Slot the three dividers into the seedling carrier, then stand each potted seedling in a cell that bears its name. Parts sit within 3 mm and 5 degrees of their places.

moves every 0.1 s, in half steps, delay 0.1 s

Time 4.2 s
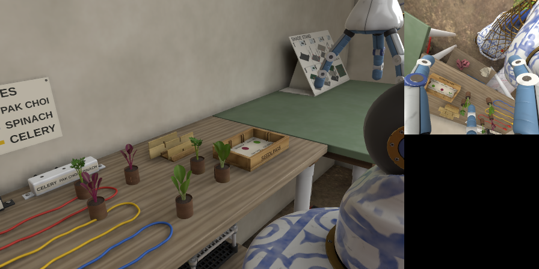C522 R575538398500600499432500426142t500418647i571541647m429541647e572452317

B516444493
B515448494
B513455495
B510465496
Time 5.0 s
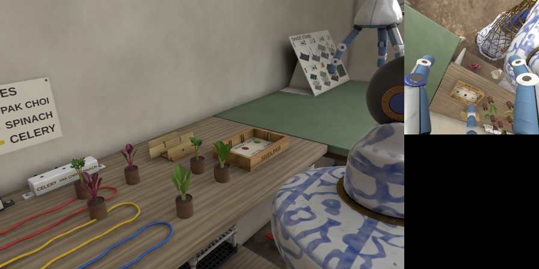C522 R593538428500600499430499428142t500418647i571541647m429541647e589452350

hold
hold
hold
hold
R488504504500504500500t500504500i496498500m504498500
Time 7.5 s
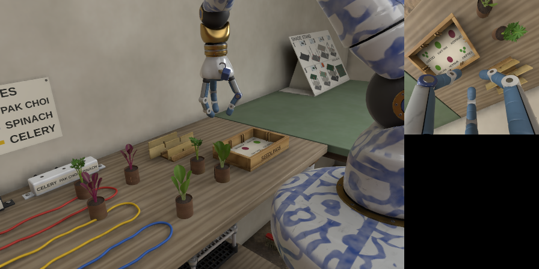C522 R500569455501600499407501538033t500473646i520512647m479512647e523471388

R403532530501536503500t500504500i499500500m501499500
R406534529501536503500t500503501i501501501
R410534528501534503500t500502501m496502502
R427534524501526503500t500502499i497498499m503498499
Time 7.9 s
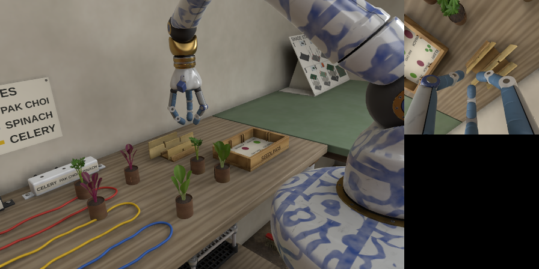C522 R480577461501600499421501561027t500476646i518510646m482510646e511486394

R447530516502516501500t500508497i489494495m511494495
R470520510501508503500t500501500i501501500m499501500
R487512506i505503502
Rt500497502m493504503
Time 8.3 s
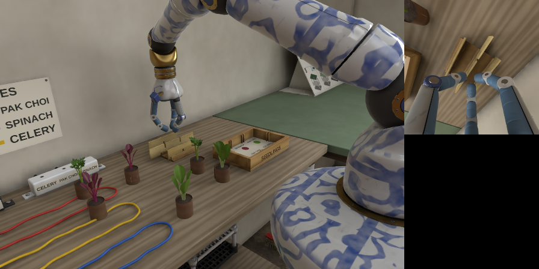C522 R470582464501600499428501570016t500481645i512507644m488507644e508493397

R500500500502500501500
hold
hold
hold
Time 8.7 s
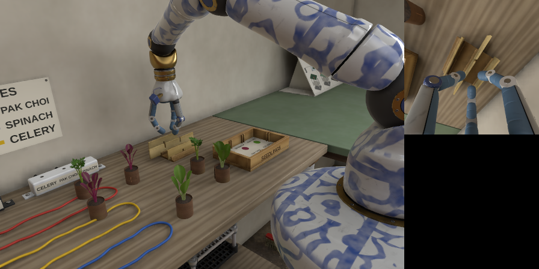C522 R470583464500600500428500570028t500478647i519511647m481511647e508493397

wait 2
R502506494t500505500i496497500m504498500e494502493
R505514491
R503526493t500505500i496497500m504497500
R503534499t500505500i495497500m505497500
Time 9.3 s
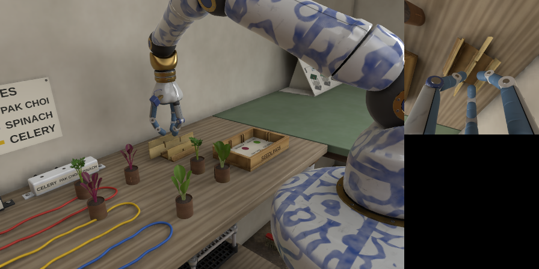C522 R470585463500600500428500570020t500482647i516509647m484509647e507494396

R500532500t500505500
R501522498500502500500t500505500i495498500m505497500
R500512500t500505500i495497500m505497500
R500506500t500505500i495497500m505497500
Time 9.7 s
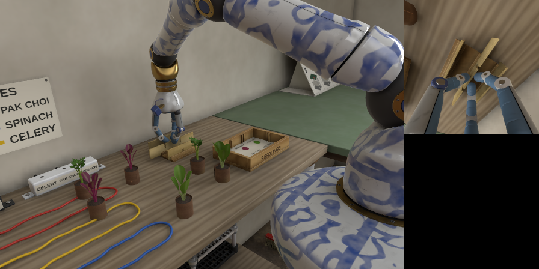C522 R470591463500600500429500570010t500487647i512507647m488507647e506496396

Rt500500499i499499500m505497500
Rt500499499m506496499
R500502500t500506497i494496496m505496496
Rt500513494i486491491m512492491
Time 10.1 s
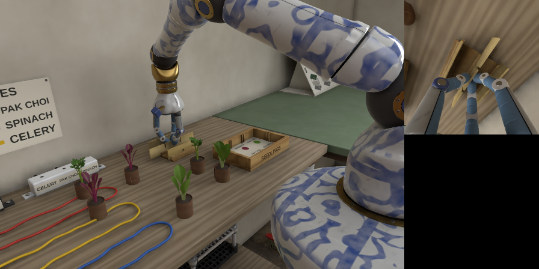C522 R470592463500600500429500570005t500487647i509506647m493505648e506496397

Rt500519491i480488487m517489486
Ri481488486m519488485
Rt500517491i482488487m518488486
hold
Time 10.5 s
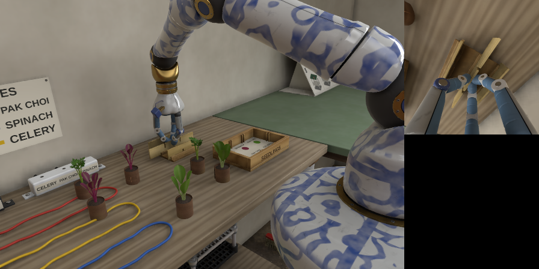C522 R470592462500600500429500570000t500490647i506505646m495505646e506496397

R500498500
R500488500
R502476501
R509456499497500497500
R522442498496500492500
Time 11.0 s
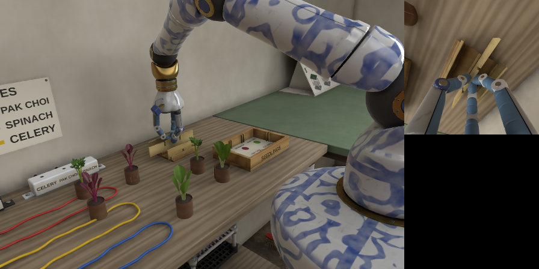C522 R471588462500600500429500570000t500490646i506505646m495505646e507494396

R550442493495500492500
R574450490495500490500
R590464487495500490500e524456481
R597478487493500489500e523462485
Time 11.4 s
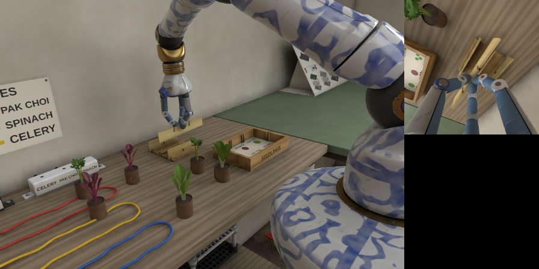C522 R480578461505600497429506570000t500491646i506505646m495505646e511487394

R599488486493500489500e523468489
R601492487493500489500
R600496484493500489500
R599500486494500487500
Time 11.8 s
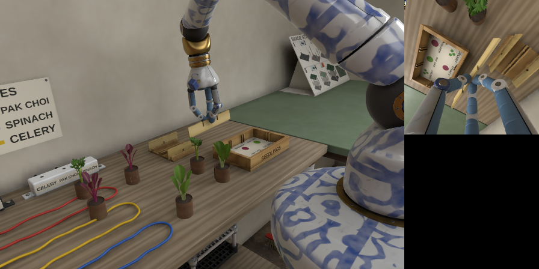C522 R504574457513599492430515570000t500491646i506505646m495505646e518477391

R595510487494500487500
R588518488493500489500
R567526491495500492500
R541532494
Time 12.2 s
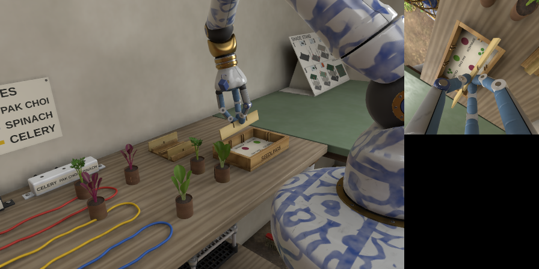C522 R524576454520597488431523569000t500491646i506505646m495505646e521475392

R518526496
R506516500
hold
R500500500501500498500
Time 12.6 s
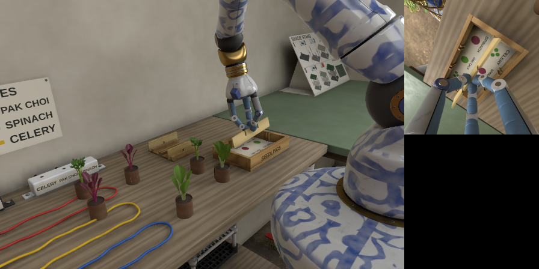C522 R528581454521597487431524569000t500491646i506505646m495505646e521476393

hold
R500500500
hold
hold
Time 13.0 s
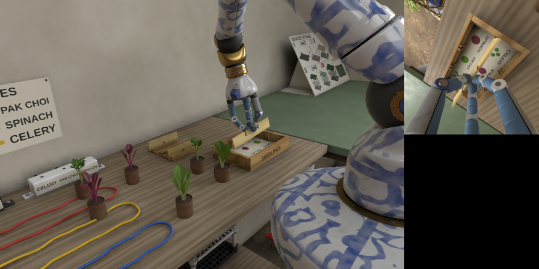C522 R528581454522597488432524569000t500491646i506505646m495505646e521476393

hold
R501500498499500502500
R500504496499500504500
R500508496500502504500
R501508498
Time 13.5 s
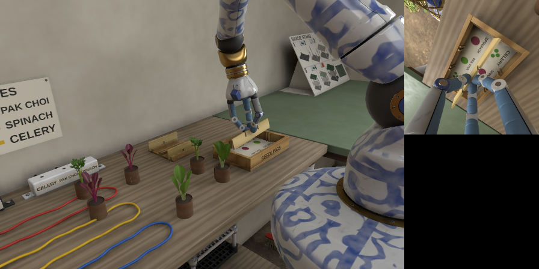C522 R528582453520597487432523569000t500491646i506505646m495505646e521476394

R501508498499500502500
R500508500
R500506500497500501500
R500504500497500503500
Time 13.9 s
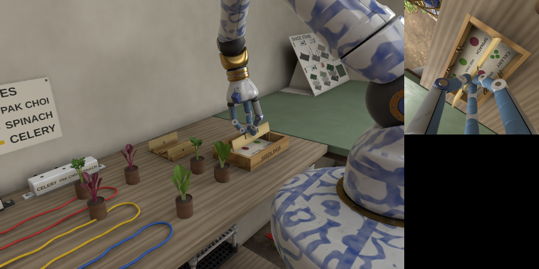C522 R528584453519597486431523569000t500491646i506505646m495505646e521476395

R500504500496500505500
R502506501493500506500
hold
R502504501497500503500
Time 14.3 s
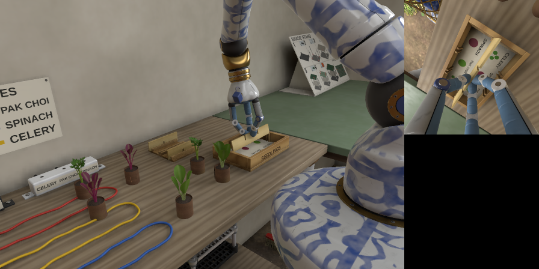C522 R528585453516597483431523568000t500491646i506505646m495505646e522477397

R500504500499500502500
hold
hold
R502502501e493504497
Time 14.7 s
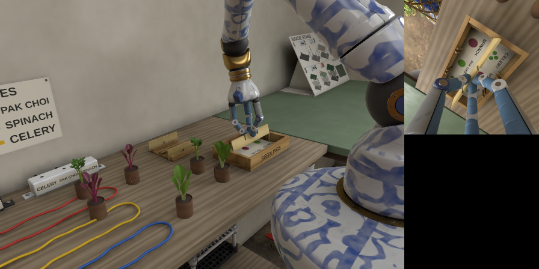C522 R528585453515597483430523568000t500491646i506505646m495505646e523477397

R502500501501500498500
hold
R499500502
R499502504
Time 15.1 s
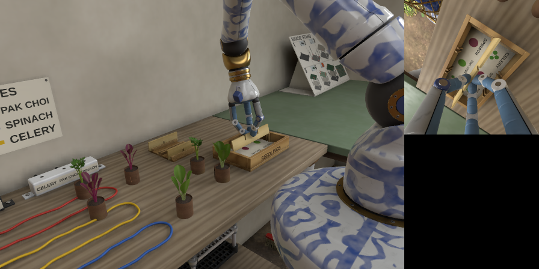C522 R528584453516597483431523568000t500491646i506505646m495505646e522477397

R496502505
R499502502503500503500
R503502497511500511500
R507500494517500517500
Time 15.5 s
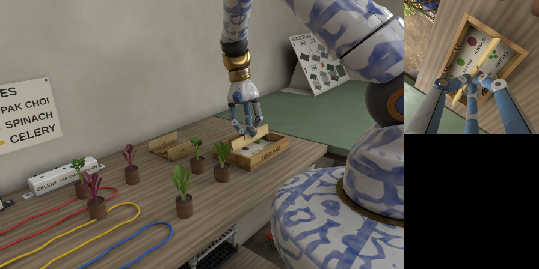C522 R528585454513598486430519569000t500490647i506505646m495505646e523476396

R510500491520500520500
R510502491519500518500
R509502493514500514500
R506506496
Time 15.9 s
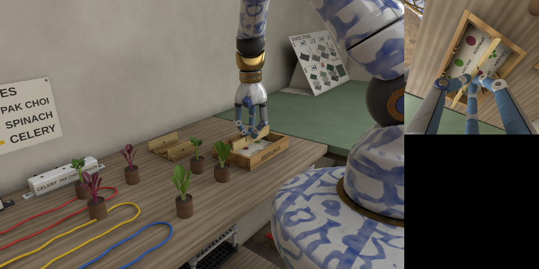C522 R529586452500600499429500570000t500490647i506505646m495505646e531468392

R500508500497500497500
R497508503494500493500
hold
hold
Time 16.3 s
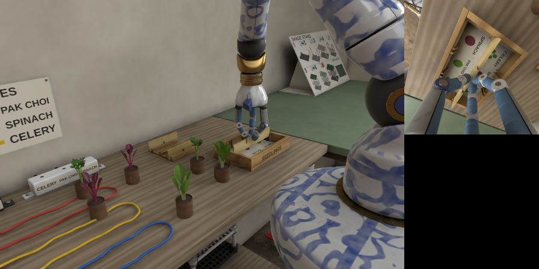C522 R529587453502600497429503570000t500490647i506505646m495505646e529470393

hold
R497504501
R497508501498500499500
R497510501
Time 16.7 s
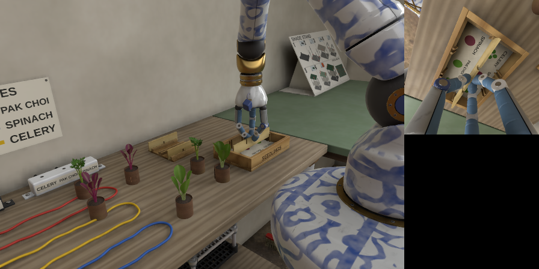C522 R529588453502600497429504570000t500490647i506505646m495505646e529471394

R497512501499500502500
R500512500
R500512500
R500510500
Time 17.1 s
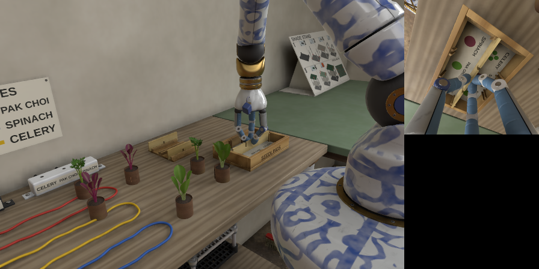C522 R529590453501600496429504570000t500490647i506505646m495505646e528472396

R500508500
R500506500
hold
hold
Rt500509496i491494494m509494494
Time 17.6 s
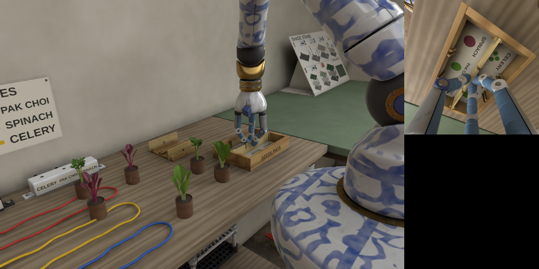C522 R529591453501600496429503570002t500490647i506506646m494506646e528472396

R500502500t500501500i499500500m501500500
R500500500t500499500i501500500m499500500
Rt500498500i501500500m499500500
R501498498t500498499i502500499m498500499
R500496500t500498499i502501499m498501499
R500486500t500493500i508504500m491504500
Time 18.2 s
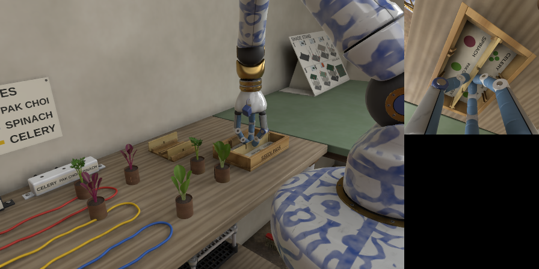C522 R529591453501600496429503570006t500487647i508507645m492506646e528472396

R500474500i508503501
R496456499t500496500
R487442501m497501501
R455446507m499500500
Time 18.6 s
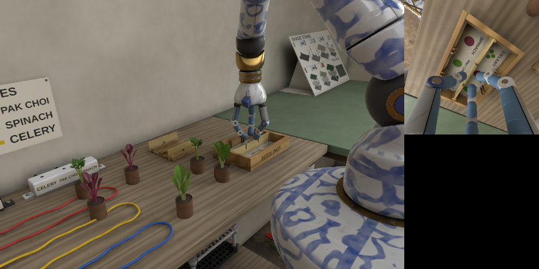C522 R527582453501600496429503570021t500481647i515509646m484510646e530468391

R425460512502500501500e474506479
R407478514i501500500
R401488514502500501500
R401498514504500501500
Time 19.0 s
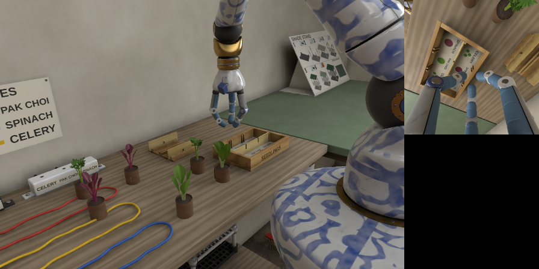C522 R509576456501600498429503570022t500481647i516509646m484510646e523471389

R401504514
R407514514
R416524513501500503500
R439532509
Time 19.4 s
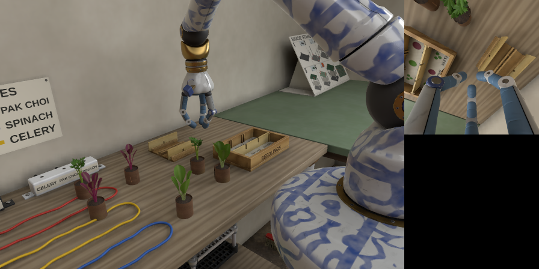C522 R488579459501600499429502570022t500481647i516510646m484510646e515480391

R464534506
R482526502
R496514500502500501500
R500506500
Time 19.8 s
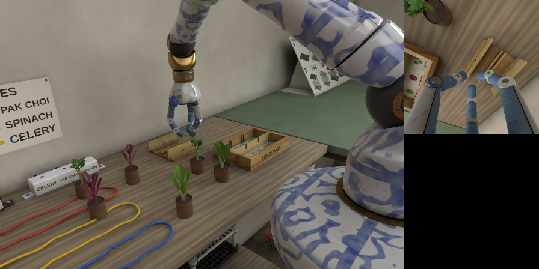C522 R483584459501600499429501570022t500481647i516510646m484510646e512485393

R502502501
hold
hold
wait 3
R500512500t500505500i496498500m504497500
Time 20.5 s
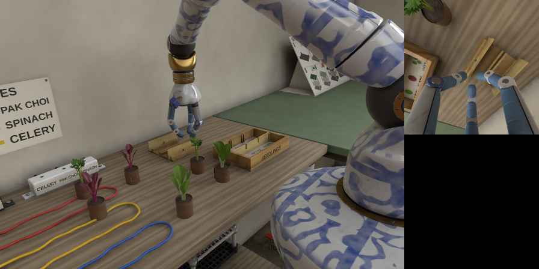C522 R483585460500600500429500570022t500481647i516510646m484510646e512485393

R500524500
R500528500t500505500i496498500
R500526500501500503500t500505500i496497500m504498500
R500518500t500505500i496497500m504498500
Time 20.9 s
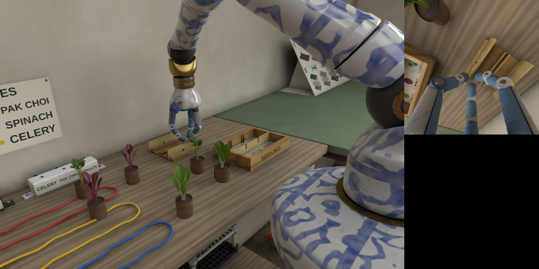C522 R483590460500600500429500570012t500487647i513508647m488507646e511487394

R500508500t500505500i496497500m504498500
R500504500t500499500i495497500m500499500
Ri495497500
Rt500499499i494496499m499500500
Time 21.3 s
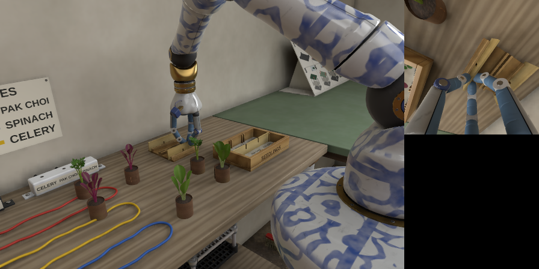C522 R483591460499600500429499570007t500489647i509506647m490506647e511487394

Rt500506498i496497497m505497498
Rt500513494i490493492m513493493
Rt500518491i484489487m519489488
Rt500517490i483487486m517489487
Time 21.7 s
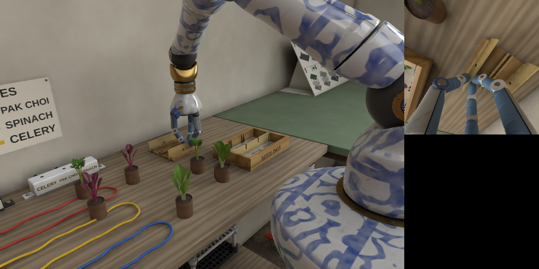C522 R483592460499600500429499570001t500490647i505505646m493505646e510487395

Rm517489488
R500498500m517489488
R500488500t500516491e496498494
R500478500
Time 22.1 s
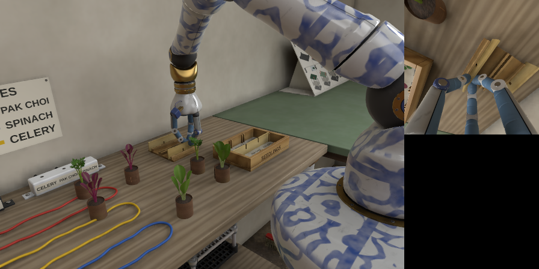C522 R483592460500600500429499570000t500490646i505505646m494505645e511487394

R500478500499488497500
R500482500498476495500
R500484500498470495500
R503484499500466496500
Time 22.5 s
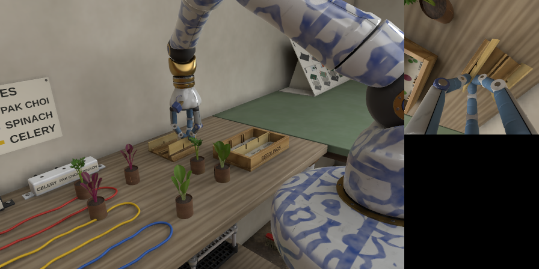C522 R483587460502600499421502561000t500490646i505505646m494505645e511486394

R503484499500464494500
R503486499498464493500
R504486500498464493500
R507486498500464494500
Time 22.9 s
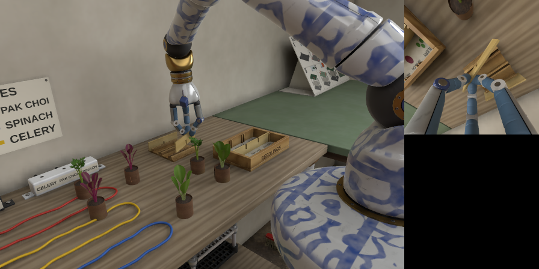C522 R484584459506600500409505541000t500490646i505505646m494505645e512485394

R505486498502464494500i484487487
R505488498502464494500
R508490496501464492500
R510488497503464493500
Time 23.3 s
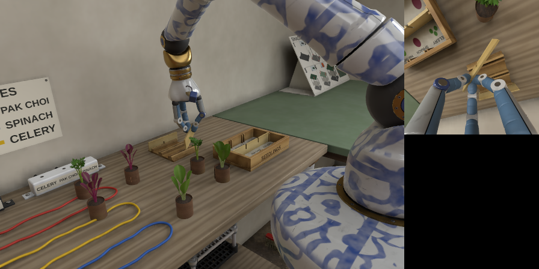C522 R485581459510599503401510512000t500490646i505505646m494505645e513482393

R510488497502466494500
R512490496502466494500e504488484
R512492496504466495500
R512492496504464495500i485486488
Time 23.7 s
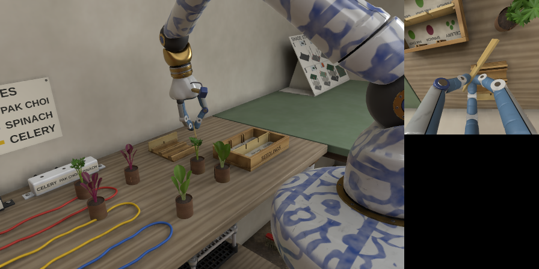C522 R487579459513599507402514489000t500490646i505505646m494505645e514480391

R512494496504464495500
R512494496505464493500
R513494494505464493500
R515494495504464495500
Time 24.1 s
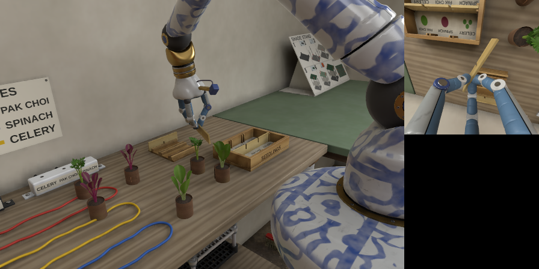C522 R490578458514598515410519460000t500490646i505504646m494505645e518475387

R515496495505466498500
R515496495505466498500
R515496495505470498500
R521496495505476498500
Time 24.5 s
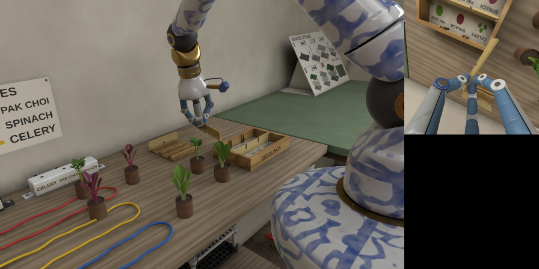C522 R494577457512597521424523439000t500490646i505504646m494505645e522470385

R536496490503488499500
R554498486
R575502481
R585506479
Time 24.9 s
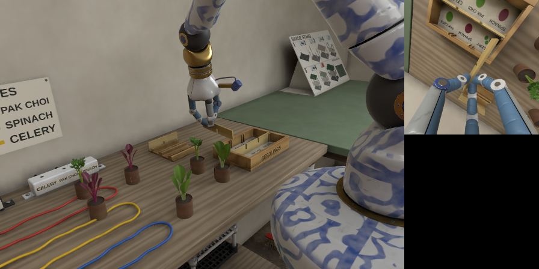C522 R503576454510597524430524433000t500490646i505504646m494505645e529465382

R574512479
R555516484
R531514492499500497500
R512510496
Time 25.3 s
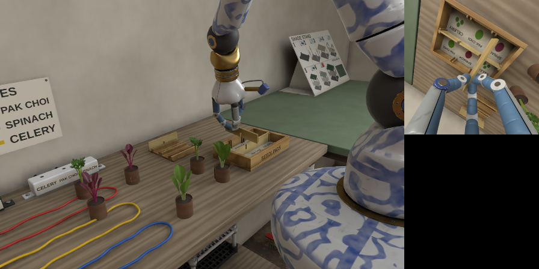C522 R516579451510597524429524433000t500490646i505504646m494505645e534462382

R503506499
R500502500
hold
hold
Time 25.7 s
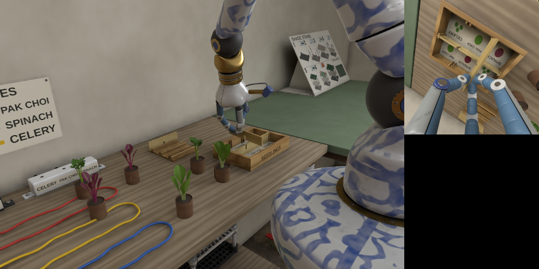C522 R518580450511597523430524433000t500490646i505504646m494505645e534462382

Rt499517491i486485488m516489488
hold
hold
R502502501
R502506501497500501500
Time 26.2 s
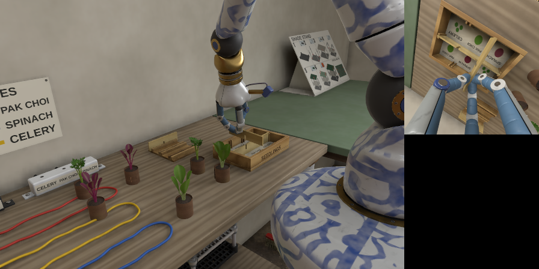C522 R518580450511597523430524433000t500490647i506504646m495505645e534462382

R502510501
R502512501497502501500e491506507
R500510500497502501500e492506505
R498508499e496504505
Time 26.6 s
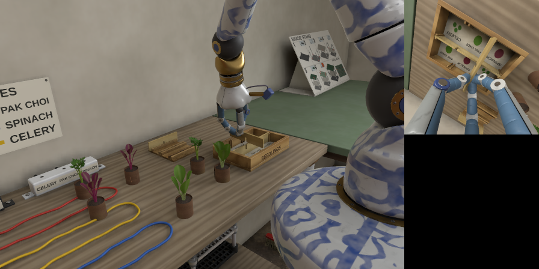C522 R519582450510597522429523433000t500490647i506504646m495505645e533463384

R500506500498500499500e494506504
R500506500497502497500
R497506501495508496500
R497506501494510493500
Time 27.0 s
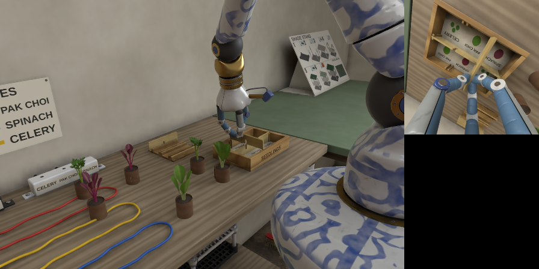C522 R518584450512597519428522434000t500490647i506504646m495505645e531465385

R499506502
R499504502497498497500
R500502500498492499500t499517490i486487489
R497502497498490499500
